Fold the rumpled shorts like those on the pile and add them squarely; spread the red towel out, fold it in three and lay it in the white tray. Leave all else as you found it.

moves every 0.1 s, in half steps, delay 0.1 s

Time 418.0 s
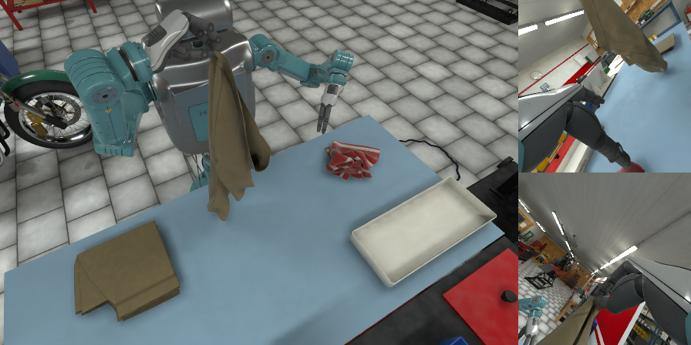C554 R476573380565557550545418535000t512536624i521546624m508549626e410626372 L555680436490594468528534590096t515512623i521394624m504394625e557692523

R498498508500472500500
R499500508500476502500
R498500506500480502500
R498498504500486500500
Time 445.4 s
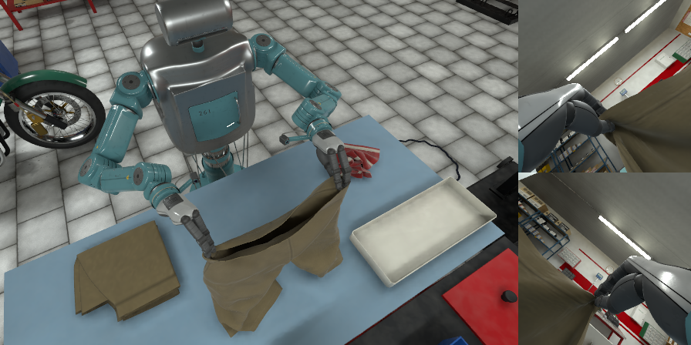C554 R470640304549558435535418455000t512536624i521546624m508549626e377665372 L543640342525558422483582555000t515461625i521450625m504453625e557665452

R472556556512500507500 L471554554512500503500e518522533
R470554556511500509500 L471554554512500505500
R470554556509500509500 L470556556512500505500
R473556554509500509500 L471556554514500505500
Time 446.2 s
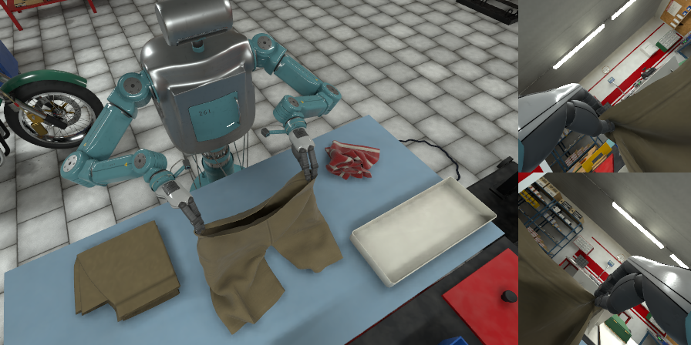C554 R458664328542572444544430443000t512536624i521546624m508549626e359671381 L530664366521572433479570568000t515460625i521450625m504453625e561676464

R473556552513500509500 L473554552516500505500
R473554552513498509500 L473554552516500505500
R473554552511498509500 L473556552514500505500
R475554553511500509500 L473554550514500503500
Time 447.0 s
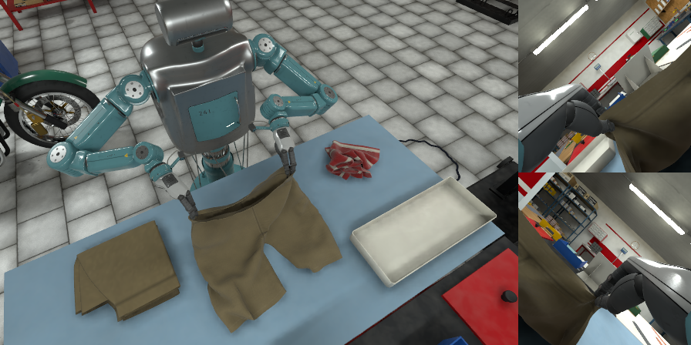C554 R447685348533583456551445434000t512536624i521546624m508549626e346671390 L520685386517583447476556580000t515460625i521450625m504452626e561684473

R493516514504500502500 L493514514
hold
R500500500 L500500500
L500500500
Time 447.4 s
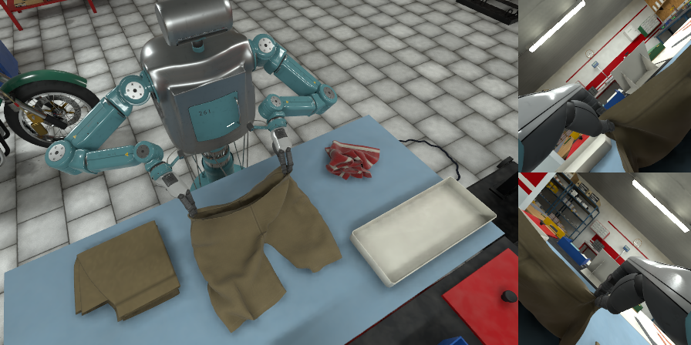C554 R446688351532585458552447433000t512536624i521546624m508549626e344670392 L518688389516585449475553581000t515460625i521450625m504452626e561685474

hold
hold
hold
hold
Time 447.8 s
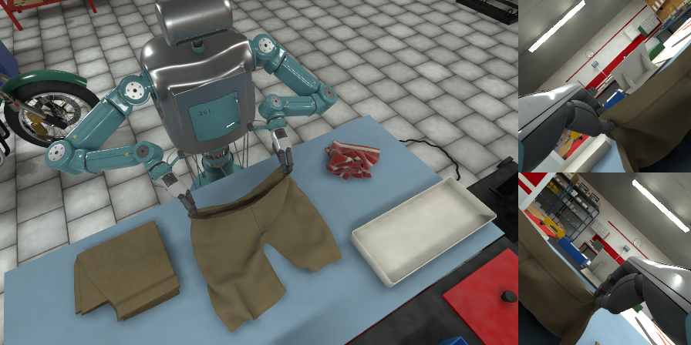C554 R446688351532585458552447433000t512536624i521546624m508549626e344670392 L518688389516585449475553581000t515460625i521450625m504452626e561685474

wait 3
R496516508504500502500 L496518508504500502500
R491536515508500506500 L493536516510500505500
R487554523511500509500e494498508 L488554525514500505500
R484566529513500511500 L486568529516500505500
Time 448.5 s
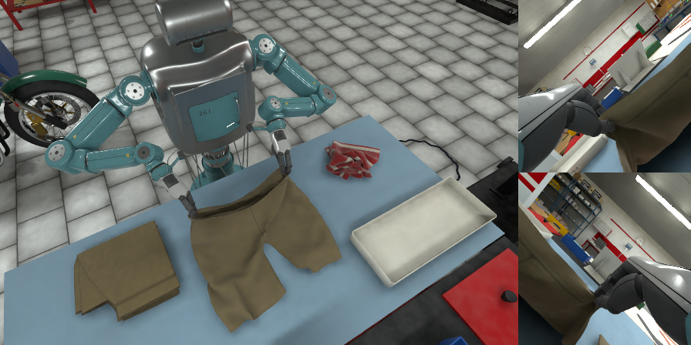C554 R444693353530587461553451431000t512536624i521546624m508549626e344671392 L517693391515587453474549583000t515460625i521450625m504452626e560687475

R484572531515500511500 L484574531518498505500
R484572531515500511500 L484572531518498505500e493518520
R484560525511500509500 L486560525514500505500e497512518
R489546519510500507500 L491546519512500505500
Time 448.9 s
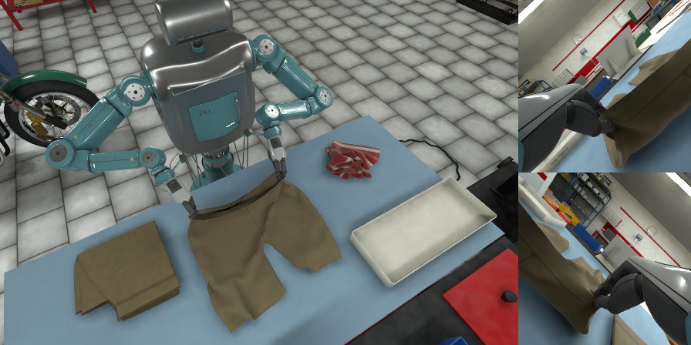C554 R440709360522593471557463426000t512536624i521546624m508549626e342672395 L513710398511593465472537589000t515460625i521450625m504452626e558692481

R493526510 L495526512
R498508502502500502500
R500500500
hold
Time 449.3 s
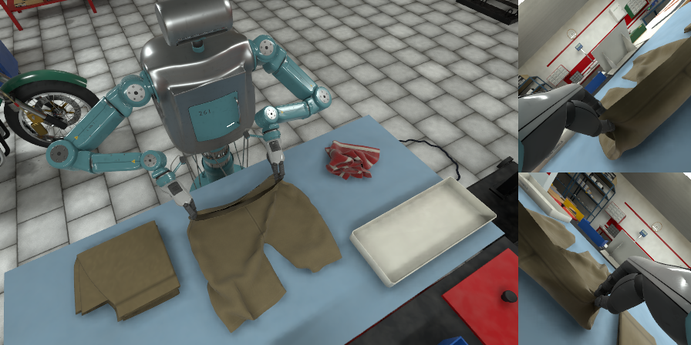C554 R440713362521594473557466426000t512536624i521546624m508549626e342673396 L513713400510594468471534590000t515460625i521450625m504452626e558693482

hold
hold
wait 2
B496500500
B484500500
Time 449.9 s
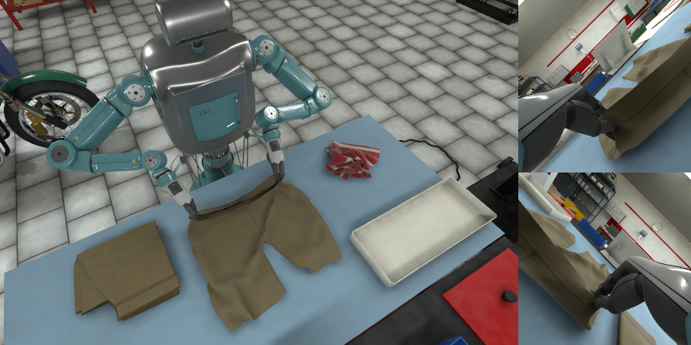C554 R440713362521594473557466426000t512536624i521546624m508549626e342673396 L513713400510594468471534590000t515460625i521450625m504452626e558693482

L500498502 B469500499
B455500499
B447500499
B446500499
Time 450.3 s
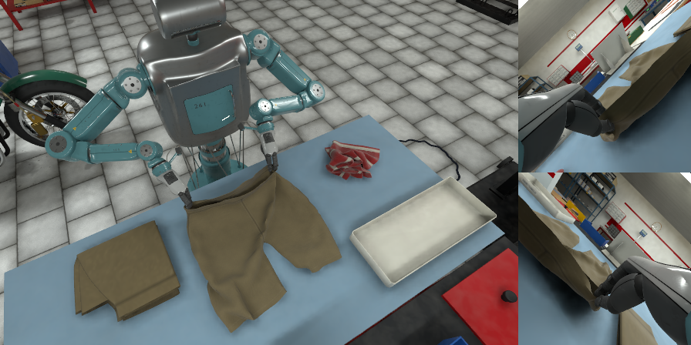C554 R431713378521594473557466425000t512536624i521546624m508549626e333673412 L504713416510594468471534590000t515460625i521450625m504452626e549693497

B452500499
B464500500
B480500500
hold
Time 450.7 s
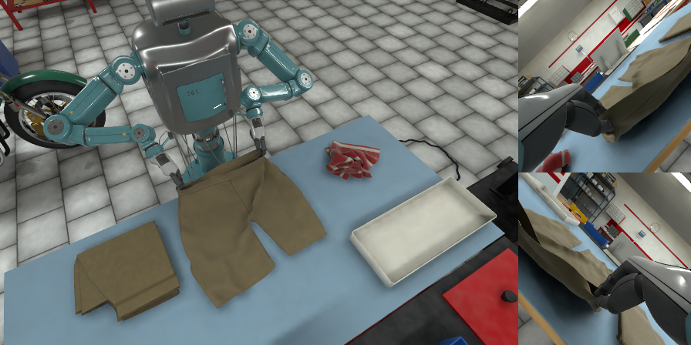C554 R423712393521594472557465426000t512536624i521546624m508549626e325673427 L496713431510594467472534590000t515460625i521450625m504452626e542693512

hold
hold
hold
hold
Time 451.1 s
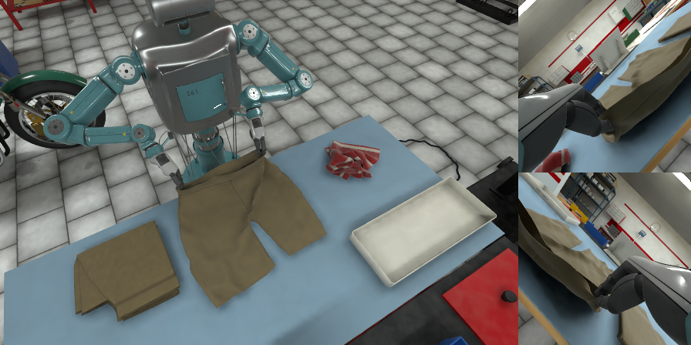C554 R423713392521594473557466425000t512536624i521546624m508549626e326673426 L497713430510594468472534590000t515460625i521450625m504452626e542693511

hold
hold
R500498500
hold
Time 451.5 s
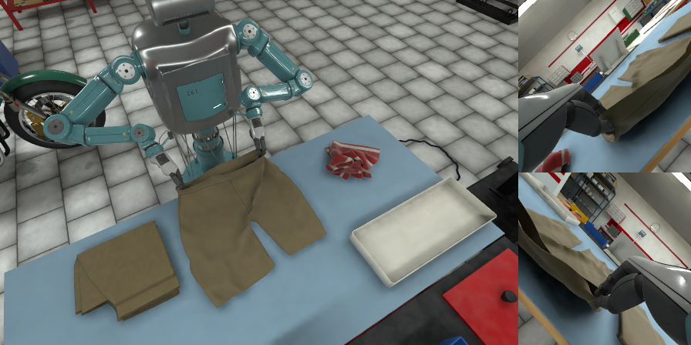C554 R423713392521594473557466425000t512536624i521546624m508549626e326673426 L497713430510594468472534590000t515460625i521450625m504452626e542693512

hold
hold
hold
hold
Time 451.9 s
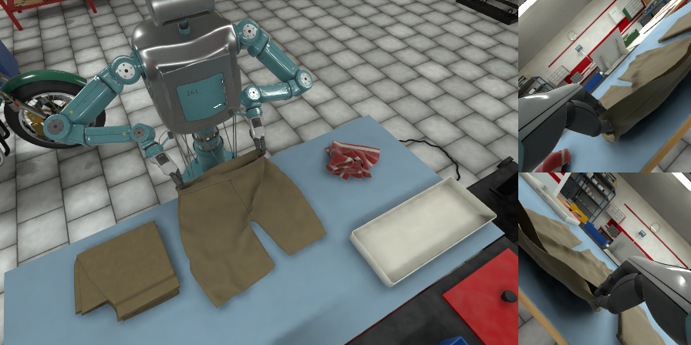C554 R423713392521594473557466425000t512536624i521546624m508549626e326673426 L497713430510594468472534590000t515460625i521450625m504452626e542693512

hold
hold
hold
hold
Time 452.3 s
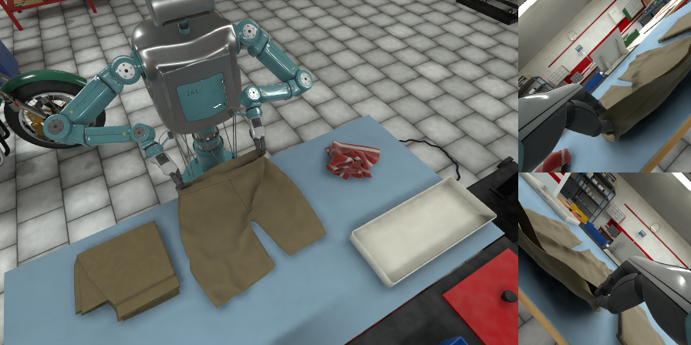C554 R423713392521594473557466425000t512536624i521546624m508549626e326673426 L497713430510594468472534590000t515460625i521450625m504452626e542693512

hold
hold
hold
hold
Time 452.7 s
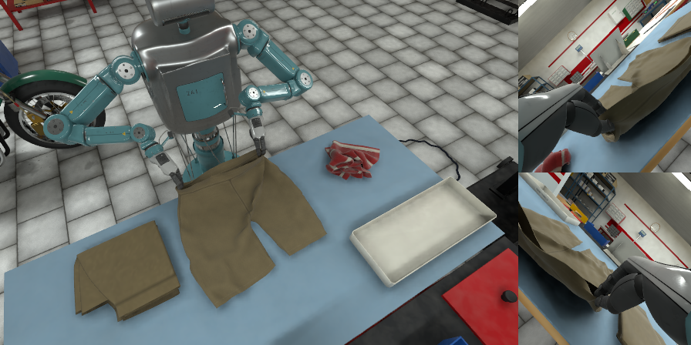C554 R423713392521594473557466425000t512536624i521546624m508549626e326673426 L497713430510594468472534590000t515460625i521450625m504452626e542693512

hold
hold
hold
hold
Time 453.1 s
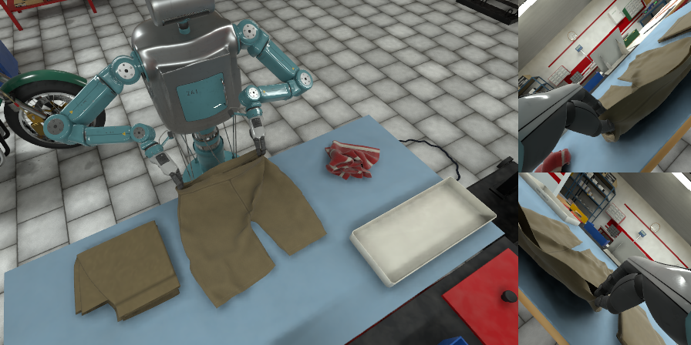C554 R423713392521594473557466425000t512536624i521546624m508549626e326673426 L497713430510594468472534590000t515460625i521450625m504452626e542693512

hold
hold
R496510504500498500500 L500510504500502500500
R494522508498496498500 L497522510498504500500
R489534511498492498500 L495532518496508500500
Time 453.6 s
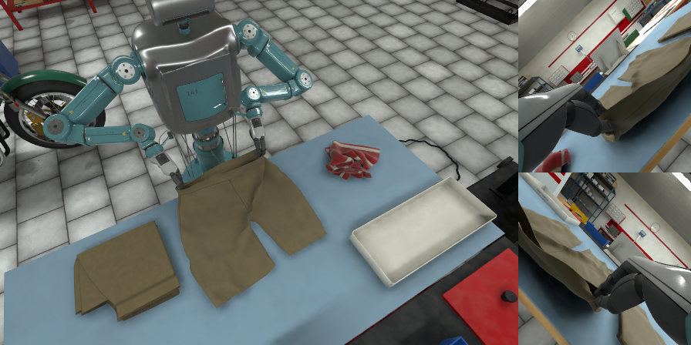C554 R423714392521594473558466426000t512536624i521546624m508549626e325673428 L497714430510594467472534590000t515460625i521450625m504452626e542693514

R487540517498490498500 L493540522496510498500
R485546521496490498500 L490546525496510498500
R484550525496492496500 L488550527496508500500
R484548527496496496500 L486546527494504500500
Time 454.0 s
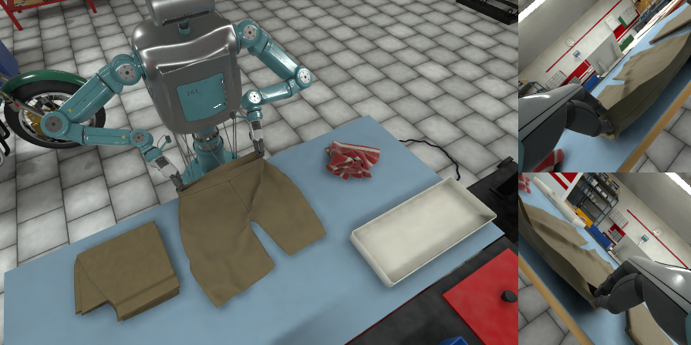C554 R421721395524593472561463430000t512536624i521546624m508549626e322672431 L495722434509593464478537590000t515460625i521450625m504452626e543695520

R486542525496498498500 L486542525e492510528
R489534519498500498500 L489534519496500500500e495508520
R491524515498500498500 L493524516
R495512510 L495514510
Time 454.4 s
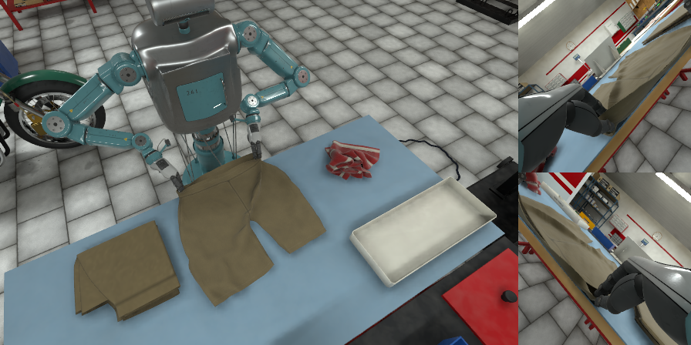C554 R418730400527592471562460432000t512536624i521546624m508549626e320674435 L493730439508592461480540589000t515460625i521450625m504452626e541697527

R498504504
hold
hold
hold
R500500500502500500500m497489494 L500500502i499518491
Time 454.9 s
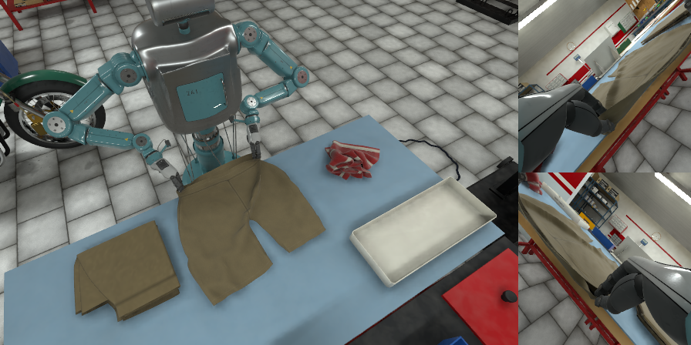C554 R417732402528591470562459433000t512536624i521546624m508549626e319675436 L492732440508592461480540589000t515460625i521450625m504452626e541698528

R498500502502500502500t505521492i498491496m496495496 L498500504502500498500t503478491i499511495m500504496
R498500504502500502500t503505498i500507500m497505499 L498498506504500500500t501497497i500495500m500492499
R498498506504500502500t503493500i500516502m497514500 L498498506504500500500t501510499i501489500m500487500
R498498506504500502500t504491500i501518500m499512499 L498498504504500500500t501513499i501486500m500483500
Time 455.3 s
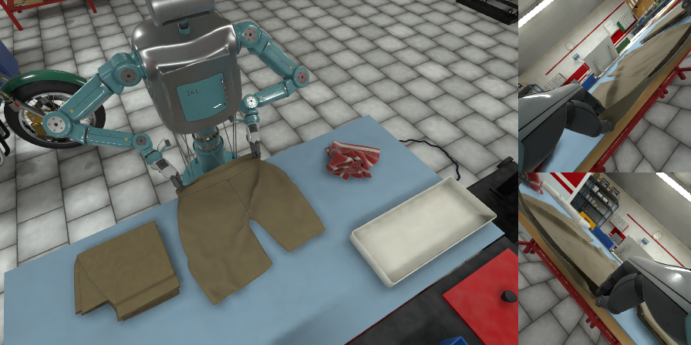C554 R417732402526592472562461432001t513537623i521552625m505555625e319674435 L492732441509592462480539590000t515460624i520445625m504446625e541698528

R498498504504500504500t503489501i501517500m499513500 L498498504t501515501i501486500m500486500
R498500504t501495501i500508500m499506500 L498498504502500500500t500507500i500493500m500489499
R498498504502500502500i500502500 L500500504504500500500t500502500i500498500m500496499
Ri500498500 L498500502t500499500m500501500
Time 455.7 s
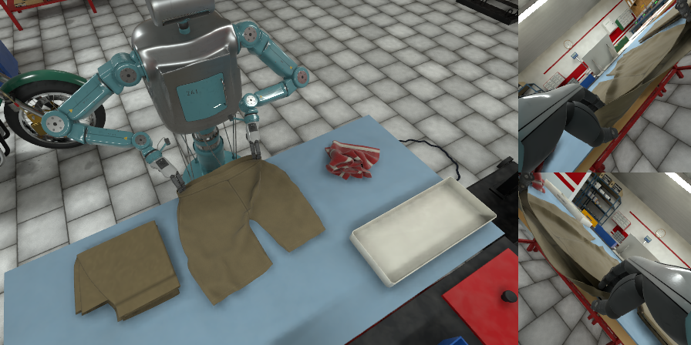C554 R417732403525593473563464431024t516527625i521568625m504566625e319673435 L491732442508593464480537591025t515473624i521433625m504431625e541698528

Li500501500m500504501
hold
R500500500
hold
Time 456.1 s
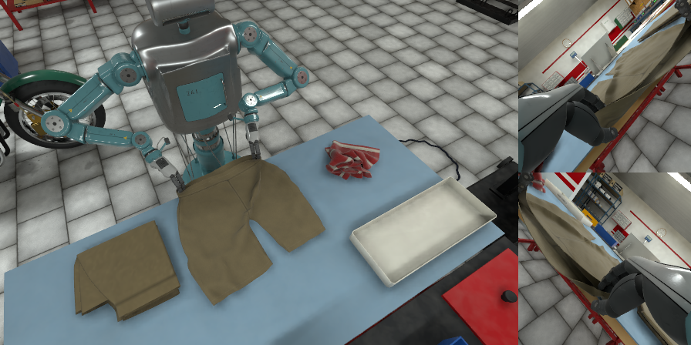C554 R416732404524593474563464431023t516528625i521565625m504566625e319673435 L491732442508593465480536591022t515472624i521434625m504435625e541698527

R500500502502500500500 L500498502
R498496504506500504500 L498496506506500502500
R496492508509500509500 L497492510514500503500
R495486510515500515500 L495486510520500505500
R496480508519500517500 L495480510526500506500
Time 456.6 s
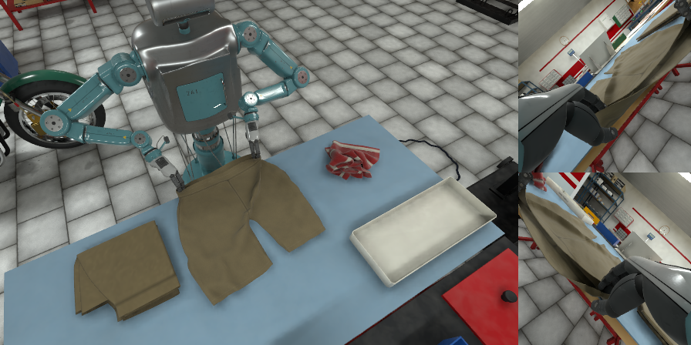C554 R416731405521595477564469430023t516528625i521565625m504566625e319672434 L491731444507595469480532593022t515472624i521434625m504435625e541697526

R496470500521498519500 L502468506528502506500
R497460492521498519500 L508460502530504506500
R497448480521500519500 L518448497528508506500
R498442468519500517500 L529440492526510506500e530448462
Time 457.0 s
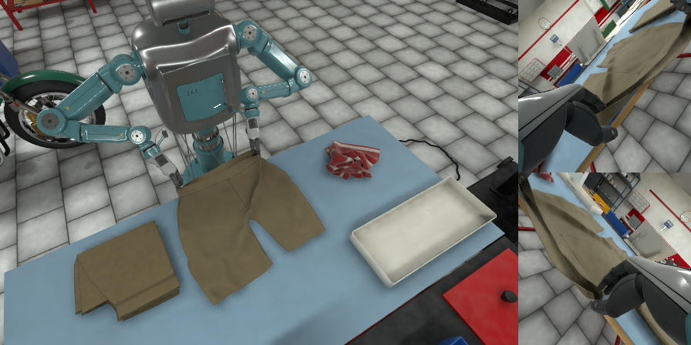C554 R414725405508599491567488427023t516528625i521565625m504566625e321668430 L491725446503599488480512597022t515472624i521434625m504435625e543694519

R498438462517500515500 L535440490522510503500e532444470
R499438460513500511500 L535442490518512503500m500500499
R500440462510500507500 L535446490512516503500
R500444462506500504500 L535450490506518502500
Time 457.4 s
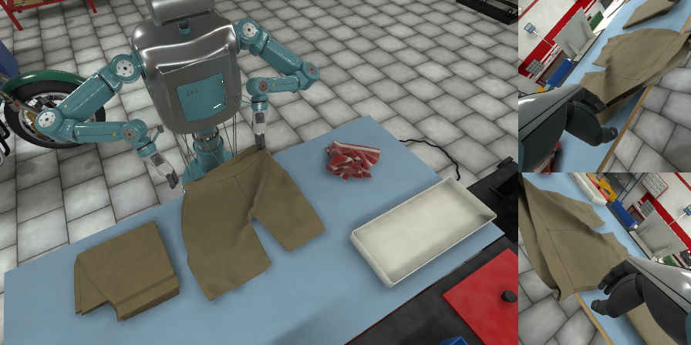C554 R413711397497600504568505427023t516528625i521565625m504566625e326665422 L498711444500600505489495599022t515472624i521434625m504435625e550681512

R500450464 L533456490504516500500
R500456466502500502500 L531464490504514500500
R502466472502500502500 L525472492502512500500
R503476478 L518480493502510500500i500501500
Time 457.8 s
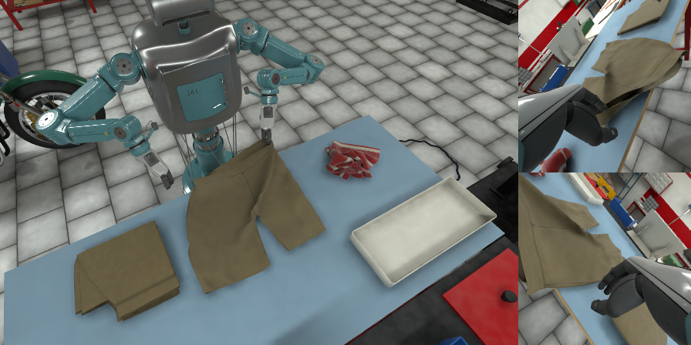C554 R413701390495600506568508427023t516528625i521565625m504566625e328664420 L504703442500600508500492600022t515472624i521434625m504434625e553676513

R501486488 L510490497m500500501
L504496498
hold
hold
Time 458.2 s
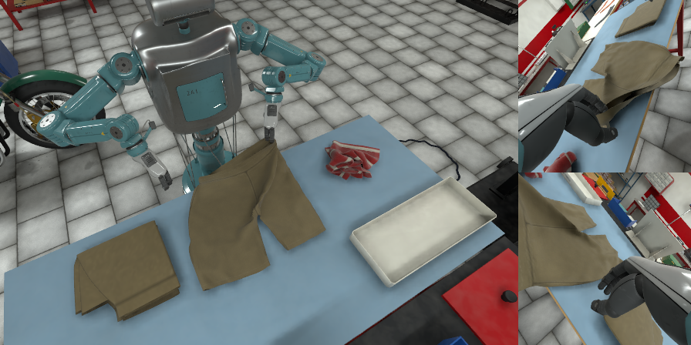C554 R414698387494600507568509427023t516528625i521565625m504566625e330664418 L507700442500600509504491600023t515472624i521435625m504434626e554674513

Lm500501499
Lm500502499
L500502502
L502510504496496500500
L504520506494490500500
L505532508490486499500
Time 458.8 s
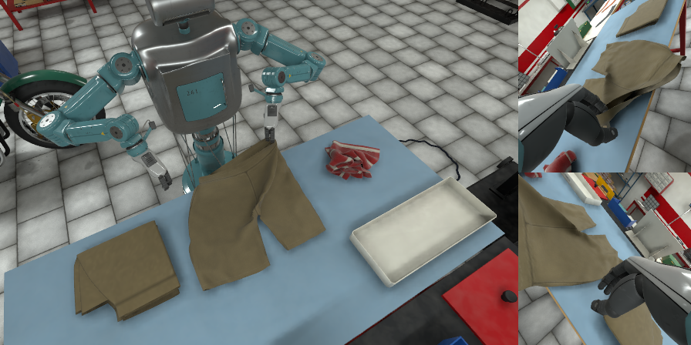C554 R414698387494600506568509427023t516528625i521565625m504566625e330664418 L507702442500600507502493600022t515472624i521435625m504435625e554674514

L505540510488482499500
L505548512486480497500
L505552514484478497500
L505554514484478499500
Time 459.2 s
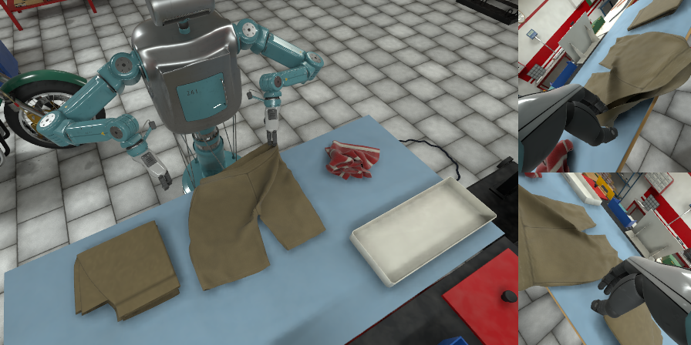C554 R414698387494600506568509427023t516528625i521565625m504566625e330664418 L508712444501600497487503599022t515472624i521435625m504435625e553680524

L505554514482478497500
L503556514480478495500
L501556516478480493500m500499500
L499552514478482493500
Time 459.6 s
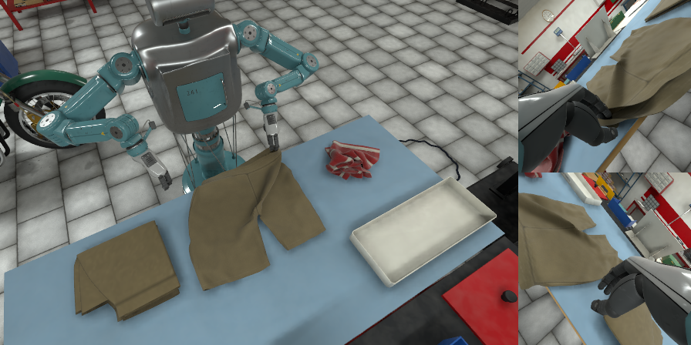C554 R414698387494600506568509427023t516528625i521565625m504566625e330664418 L509722446505599485473515595021t515472624i521435625m504435625e550685531

L499544512478484493500e480526531
L499536510482488495500e483520523
L500528506488492495500
L500516504494496498500
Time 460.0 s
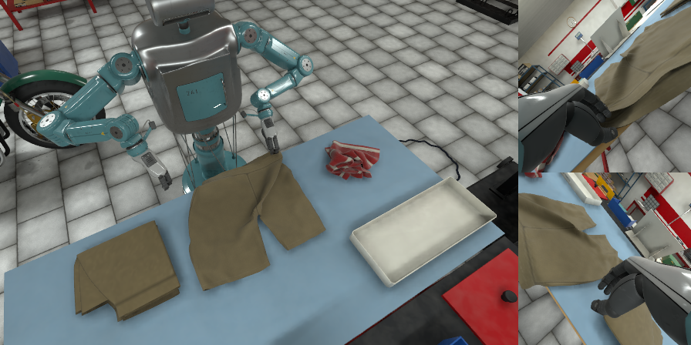C554 R414698387494600506568509427023t516528625i521565625m504566625e330664418 L509731449511596473465529589022t515472624i521435625m504435625e546691538

hold
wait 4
L502500498
hold
hold
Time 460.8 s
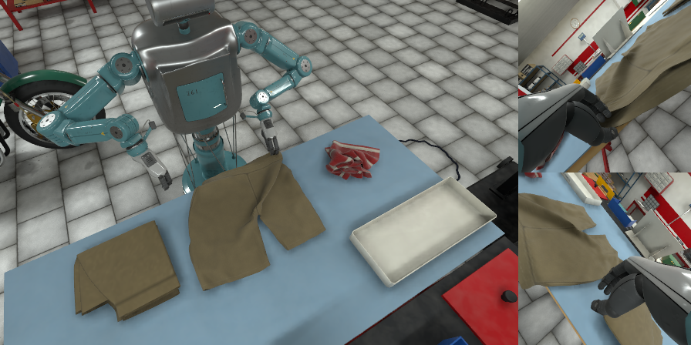C554 R414698387494600506568509427023t516528625i521565625m504566625e330664418 L509732449512595471464531588022t515472624i521435625m504434625e544692539

hold
hold
L492498505504504502500
L485498511510508503500
L481496515516514505500
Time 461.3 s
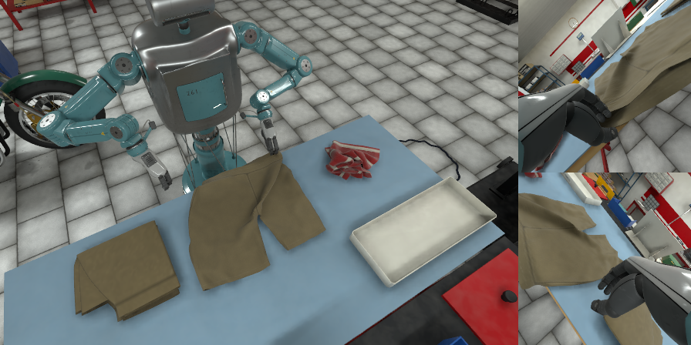C554 R414698387494600506568509427023t516528625i521565625m504566625e330664418 L508732449510596473465529589022t515472624i521435625m504434625e545692539

L479496517522518505500
L481494513524522506500
L484490507524524506500
L490484501522528505500
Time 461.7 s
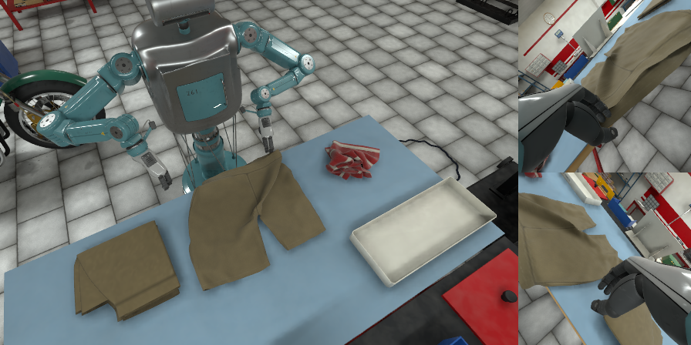C554 R414698387494600506568509427023t516528625i521565625m504566625e330664418 L504731453504599487477514596022t515472624i521435625m504434625e547689537

L492478498518532503500
L494472498516534501500
L496468498514534501500
L498464498512534501500
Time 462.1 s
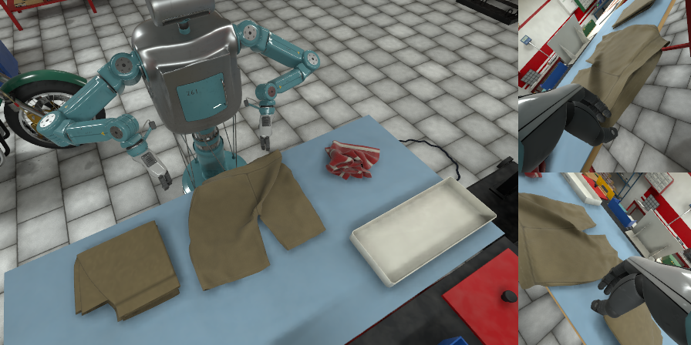C554 R414698387494600506568509427023t516528625i521565625m504566625e330664418 L502726453501600500500500600022t515472624i521435625m504434625e551683532

L502460496510536501500
L513456491506536500500
L521452485502536502500
L527452480500536502500
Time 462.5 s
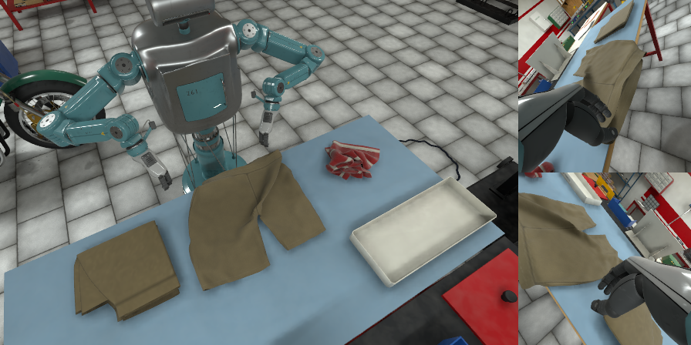C554 R414698387494600506568509427023t516528625i521565625m504566625e330664418 L504718452502600505526495596022t515472624i521435625m504434625e555675529

L532456476500538500500
L538464474500538502500
L542470475498536504500
L546478475496534504500
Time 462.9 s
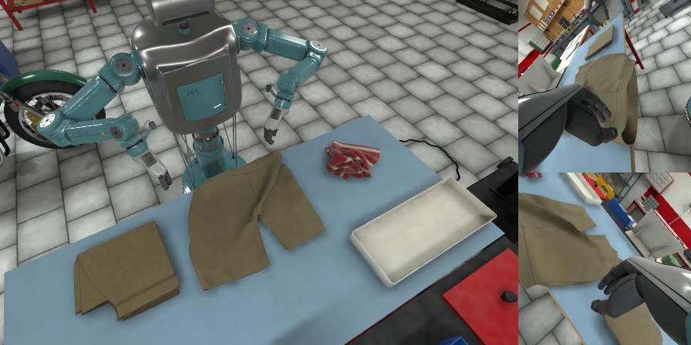C554 R414698387494600506568509427023t516528625i521565625m504566625e330664418 L512708446501600503554496584022t515472624i521435625m504434625e558668527

L544484475494530502500
L538488476496524502500
L529492482498518502500e501494486
L519496489498510502500
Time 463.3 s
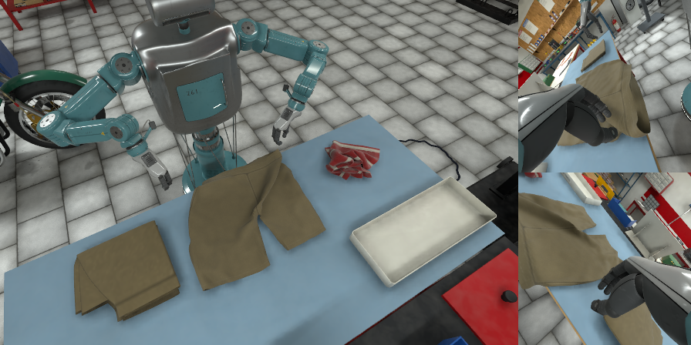C554 R414698387494600506568509427023t516528625i521565625m504566625e330664418 L520705441500600500568500573022t515472624i521435625m504434625e558667525

hold
hold
hold
hold
hold
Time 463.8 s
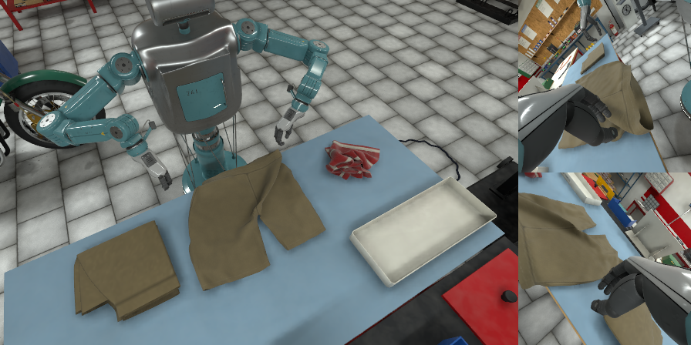C554 R414698387494600506568509427023t516528625i521565625m504566625e330664418 L521705440499600499570501572022t515472624i521435625m504434625e558666524

L500502502
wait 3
B501500500
L498500500500502498500 B501500502
L494500498 B502500504
